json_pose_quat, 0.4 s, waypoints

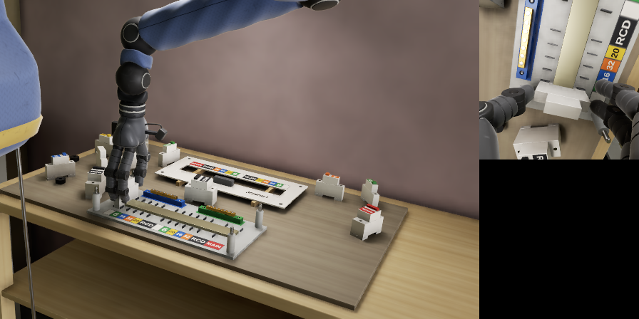R 549 -102 68, 1 1 -100, -100 -9 -1, 78, tips 0 -45 178, 15 57 178, -15 55 179. Base. Camera -533 -772 598, 89 32 -33, 37 -93 8
{"arm": {"position": [0.549, -0.102, 0.068], "rotation": [0.007, -0.737, 0.676, 0.001], "gripper": 0.078, "thumb": [0.000, -0.045, 0.178], "index": [0.015, 0.057, 0.178], "middle": [-0.015, 0.055, 0.179]}, "base": [0.000, 0.000, 0.000]}

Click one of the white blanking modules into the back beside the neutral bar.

{"arm": {"position": [0.551, -0.102, 0.092], "rotation": [0.008, -0.727, 0.687, 0.002], "index": [0.015, 0.056, 0.178], "middle": [-0.015, 0.054, 0.179]}}
